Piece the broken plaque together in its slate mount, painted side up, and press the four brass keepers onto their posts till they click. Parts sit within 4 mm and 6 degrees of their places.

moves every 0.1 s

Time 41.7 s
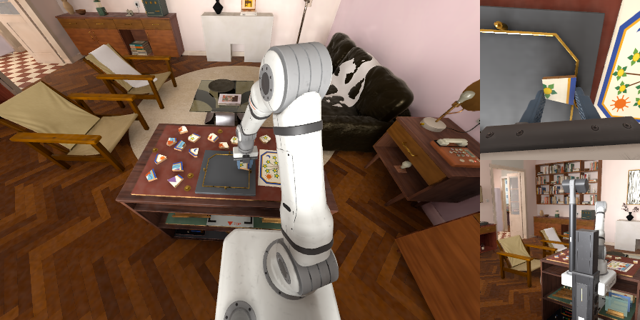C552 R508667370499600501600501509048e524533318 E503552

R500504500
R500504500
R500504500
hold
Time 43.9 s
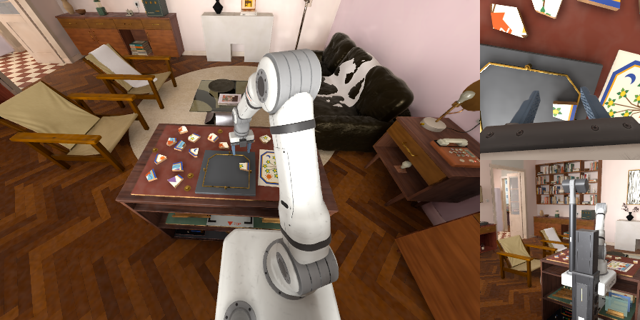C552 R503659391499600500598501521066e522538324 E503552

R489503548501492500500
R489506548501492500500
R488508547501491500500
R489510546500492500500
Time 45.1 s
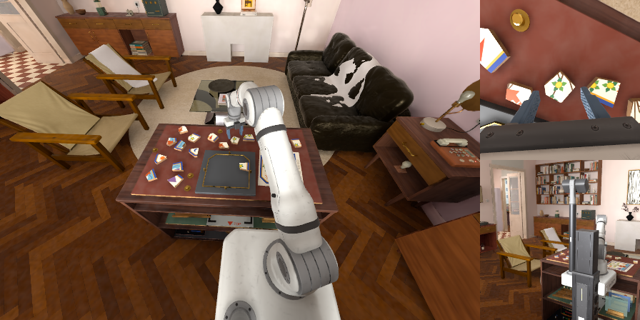C552 R495665426500600501591500542066e517564345 E503552

R500507500
R500511499
R500513499
R500513499
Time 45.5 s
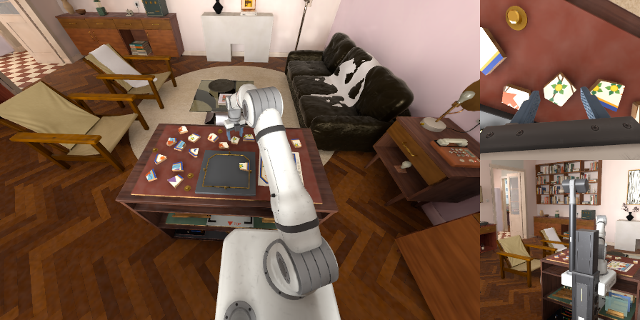C552 R495669425500600501591500542066e517565346 E503552

R500512500
R500508500
R500504500
hold
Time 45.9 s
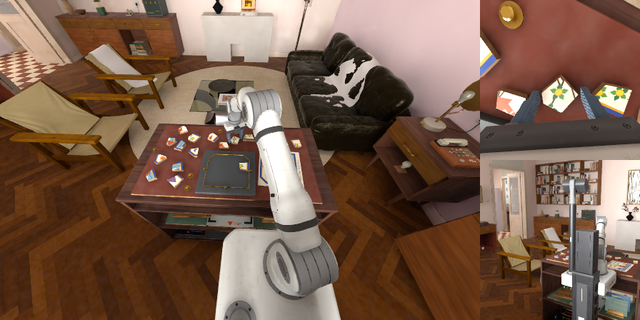C552 R495672425500600501591500542066e516567347 E503552

R500501500500500500488
R500500500
hold
hold
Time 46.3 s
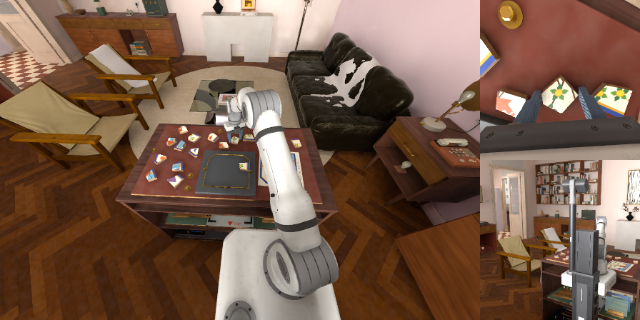C552 R495673425500600501591500542058e516567347 E503552

hold
hold
R500500500500500500496
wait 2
R500496500
R500491500
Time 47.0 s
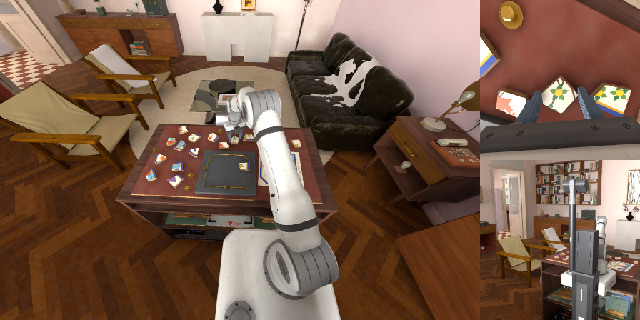C552 R495672425500600501591500542057e516567347 E503552

R500484500
R500479499500499500500
R500476494500494500500
R500477487500487500500
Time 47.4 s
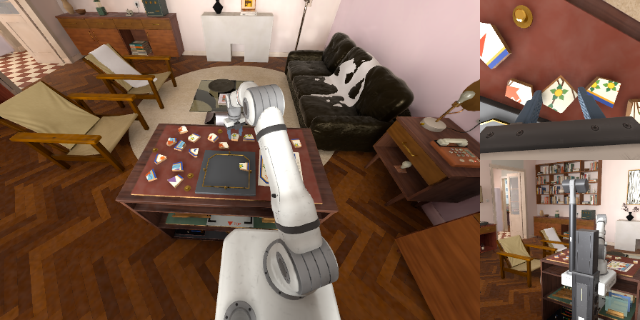C552 R495663424500600501588500547057e517563345 E503552

R499482478500477500500
R499487469500469500500
R499493463500464500500
R499497461500462500500
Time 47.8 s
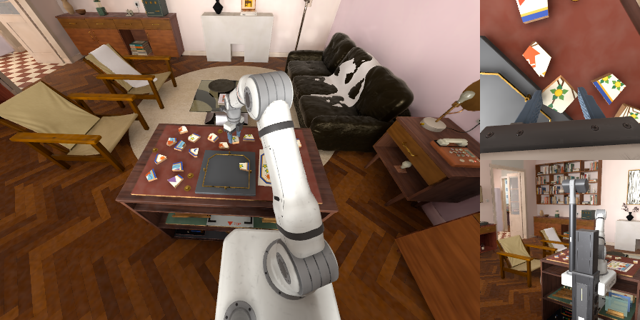C552 R494659411500600502559499581057e517551337 E503552

R500500460499461500500
R500500460499461500500
R499500460500461500500
R499501461500461500500
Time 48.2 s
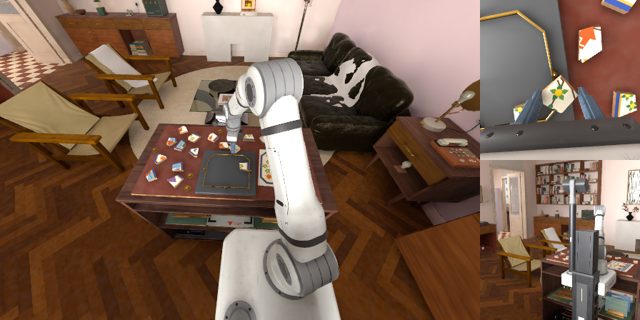C552 R494659394499600501506499600057e518542328 E503552

R500503461500461500500
R500505461499462500500
R499506462500463499500
R499505466500465499500
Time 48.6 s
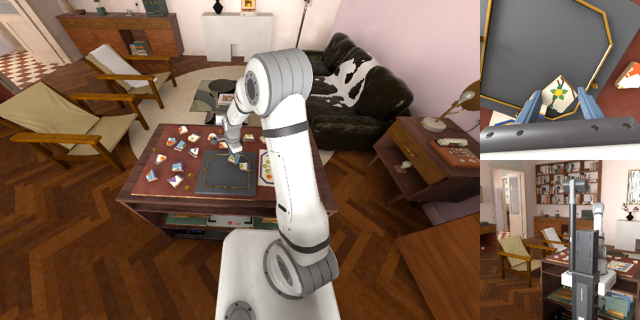C552 R494662378500600501453499588057e518536320 E503552

R500504473500472500500
R500502483499481500500
R500502492499491500500
R500500498500497500500
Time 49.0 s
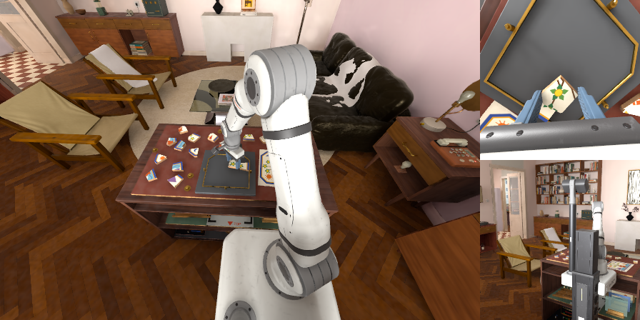C552 R493663372500600500433500575057e517533316 E503552

hold
R500499500
hold
R500503500
R500505500
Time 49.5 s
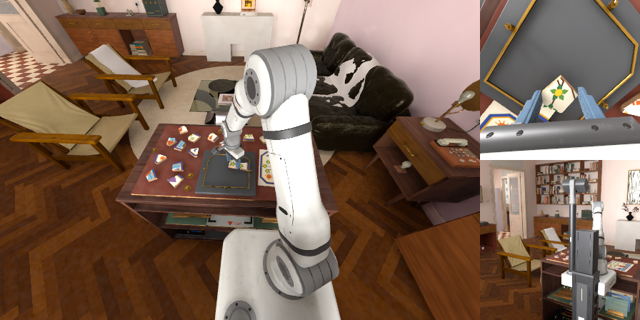C552 R493663372500600501433499574057e517533316 E503552

R500506500
R500506500
R500506500
R501506500
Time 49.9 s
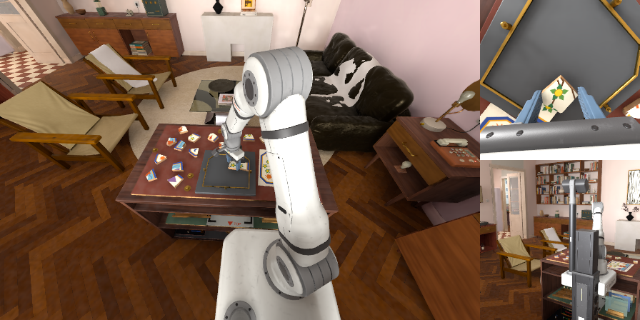C552 R493666372500600501433499575057e516535318 E503552

R501505500
R501504500
R501504500
R500504500
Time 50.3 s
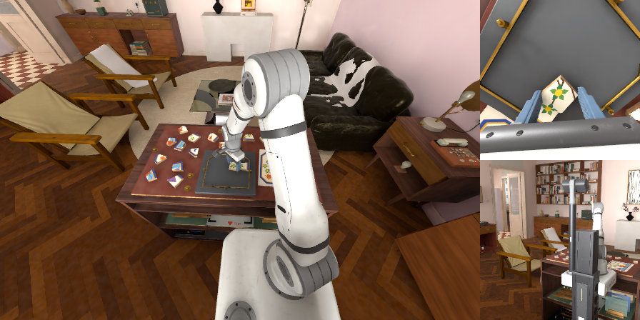C552 R494668372500600501433499575057e516536319 E503552

R500504500
hold
R500501500
R500500500500500500510
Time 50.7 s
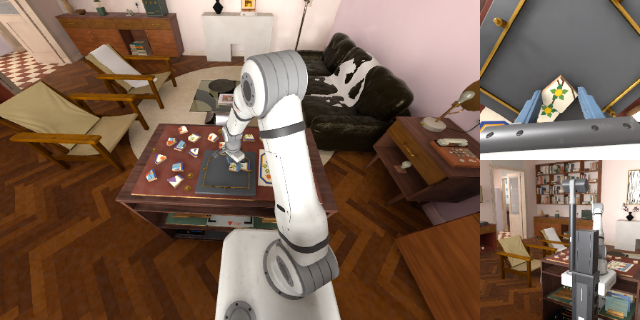C552 R494669372500600501433499575057e516536320 E503552

R500500500500500500505
hold
hold
hold
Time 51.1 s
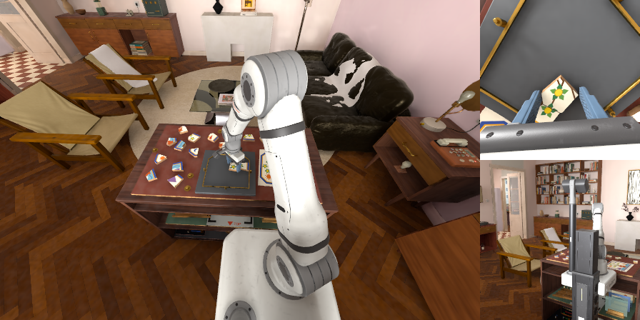C552 R494669372500600501433499575062e516536320 E503552

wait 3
R500495500
R500490500
R500483499
R500479500500501500500
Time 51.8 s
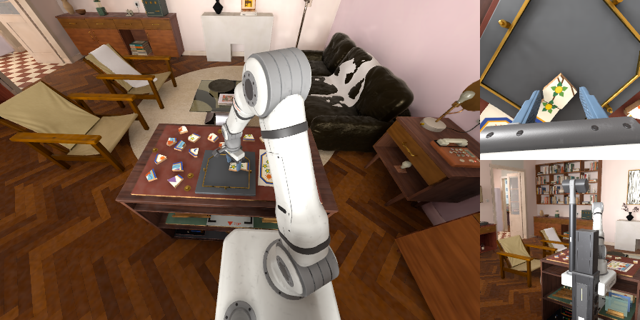C552 R494665372500600501433499575062e517534318 E503552

R498481504500506500500
R496486510500513500500
R493493518500523500500
R491498524500532500500
